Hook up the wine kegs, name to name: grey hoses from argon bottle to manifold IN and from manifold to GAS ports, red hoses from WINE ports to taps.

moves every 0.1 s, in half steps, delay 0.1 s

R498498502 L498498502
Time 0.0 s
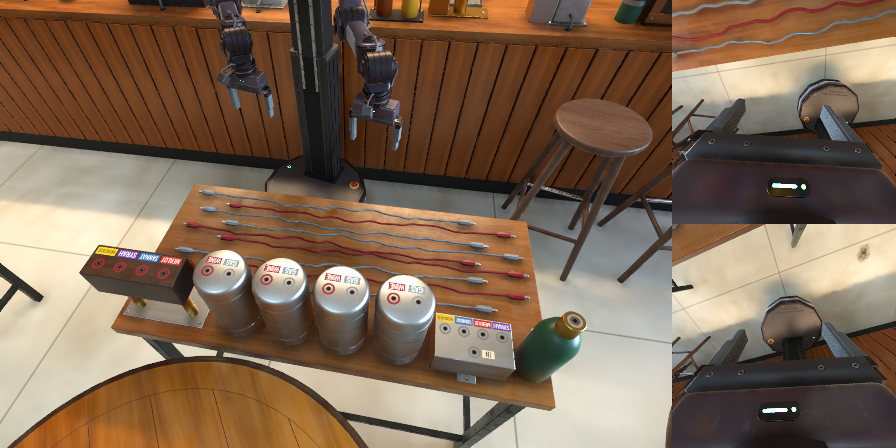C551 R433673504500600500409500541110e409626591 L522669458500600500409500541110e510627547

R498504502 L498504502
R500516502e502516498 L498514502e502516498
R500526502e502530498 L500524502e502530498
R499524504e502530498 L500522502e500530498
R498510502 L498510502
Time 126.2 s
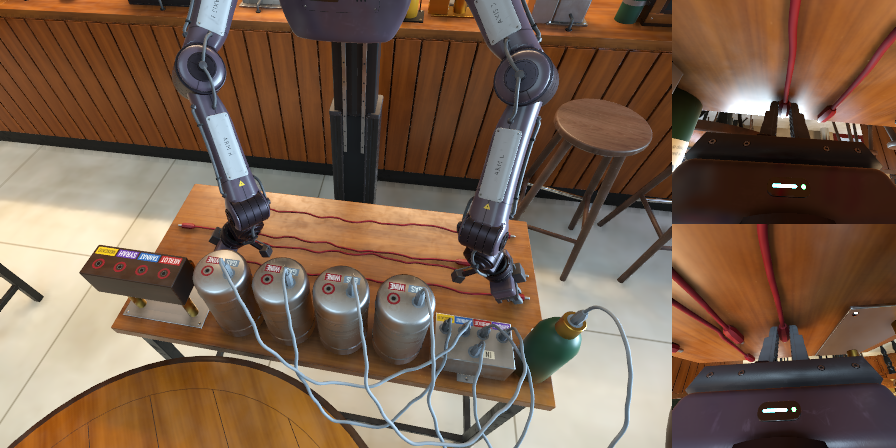C551 R412713397443582511481500402015e430597429 L605713361557582491517500599015e582594406

R502428500495500495500 L494428503499496508500
R502408502488502492500 L492408503500494514500
R500404502484504489500 L492406501500490524500
R500416500479504483500 L490416502499486531500
R500428498477506482500e424438533 L490430500499484533500
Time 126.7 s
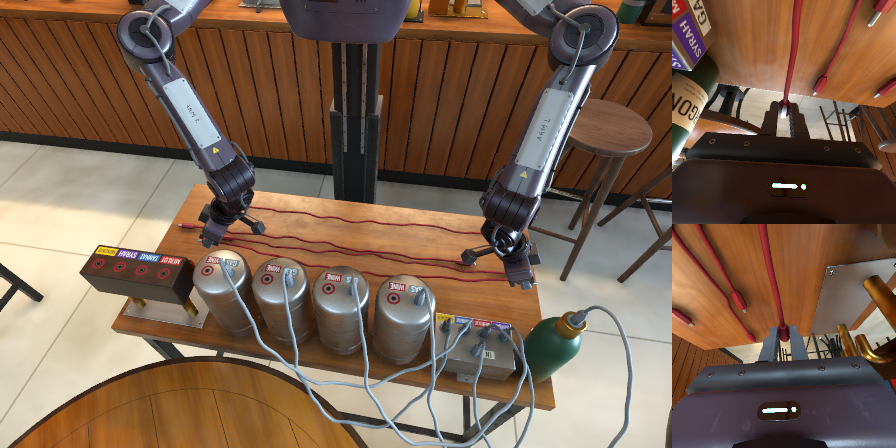C551 R413692396450586503480492402015e411582429 L603693361545589493511502599015e599578407

R502440500476506480500 L490440500500484535500
R502446498478506479500 L489448498500484535500
R500450498478506477500 L489452498499482533500
R500450498478506477500 L490452500499482533500
R500448498476508478500 L490452500499482533500
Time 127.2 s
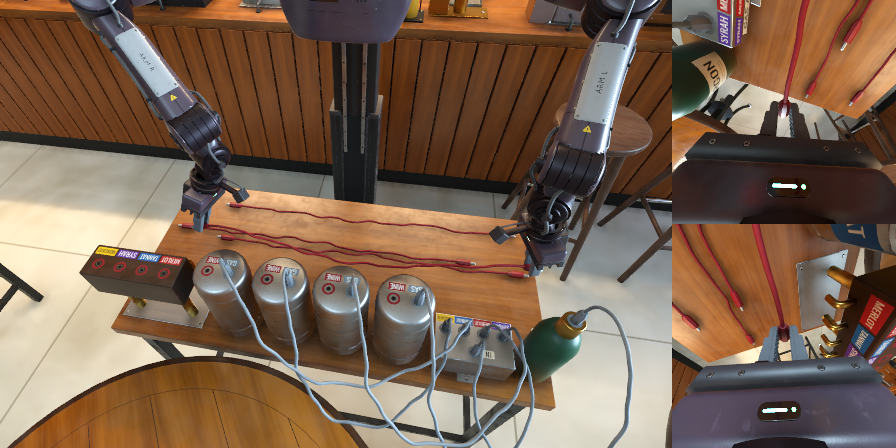C551 R413676395467593486471476407015e391568443 L600678360516599497494504600015e614567416

R500446498478510475500 L489450498499480533500
R500444498478510475500 L487450496499480533500
R501442496478510475500 L485448494499480531500
R501442496478510475500 L483448495497480531500
R499442494479512473500 L483448495497478531500
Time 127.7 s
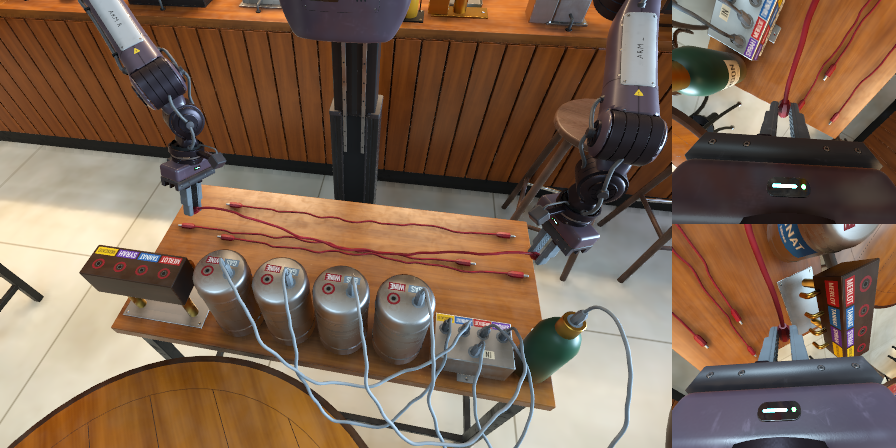C551 R414661394487594468456465417015e379561464 L597664358486599496474500597015e622563425

R499442492479514473500 L483448493499476529500
R498442490479514473500 L480446489496476527500
R498444486481516473500 L480448487496476527500
R495448483483518472500 L477450486496476527500
R496450478483518472500 L475454482496476525500
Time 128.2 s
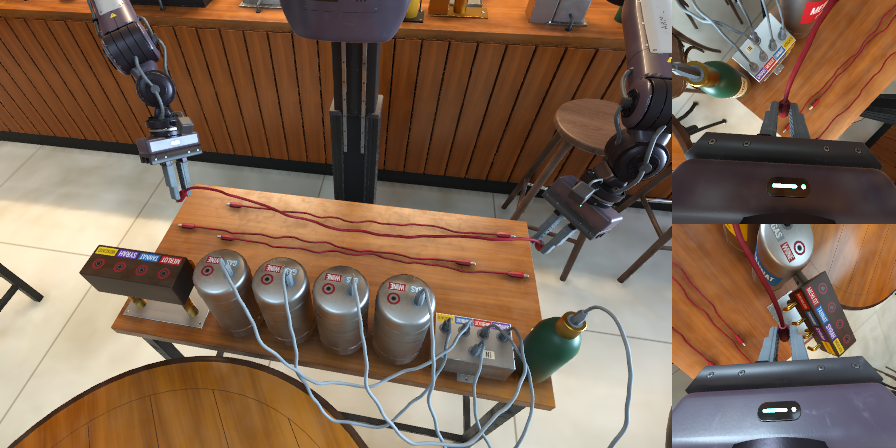C551 R413644390505586450434465434015e374558487 L591649354460591486452492588015e627560435

R494454477483520472500 L472456480494476523500
R493458473484522474500 L470456477491476522500
R493462469484522474500 L469460475491476520500
R492466465486524476500 L467464473491476518500
R489472461486526476500 L466468469490476514500
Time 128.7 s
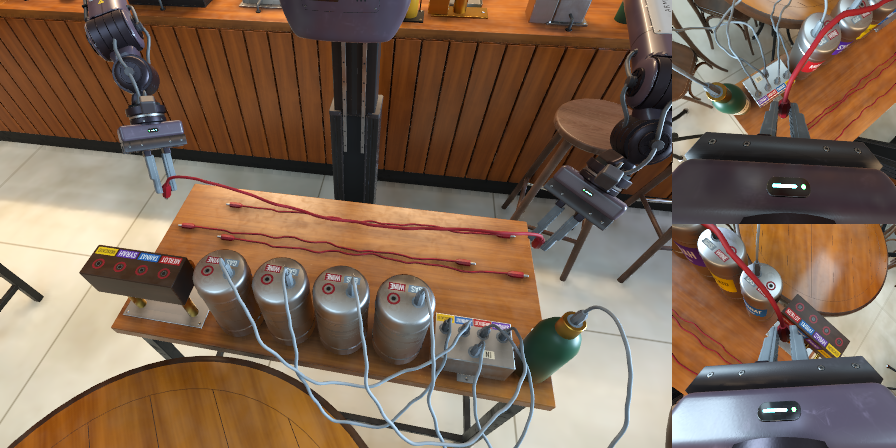C551 R412633382513576437416474452015e374558493 L584639348449581471437487577015e630559440

R489476457486526478500 L464470466488478512500
R488482453488528480500 L461472464486478513500
R487486449489530482500e498498462 L461476462485478509500
R488488451489532484500 L461480462483480507500
R486488454489532486500 L458482465481482505500
